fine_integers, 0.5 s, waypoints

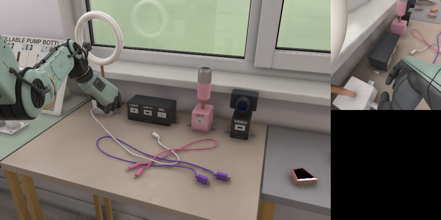R 273 662 68, -9 58 -81, 84 -39 -38, 10, tips 22 36 129, 24 77 130, 8 52 89, -14 48 80. Base. Camera 313 -322 514, 17 88 -44, 98 -19 -1
27309,66182,6786,-22054,-12469,-2905,965,2182,3592,12877,2363,7701,13032,815,5233,8925,-1354,4845,7960,0,0,0

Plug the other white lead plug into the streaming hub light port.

36498,56791,5525,-17219,-18858,-2497,970,2186,3592,12877,2310,7764,13109,815,5245,8864,-1352,4846,7972,14,0,1
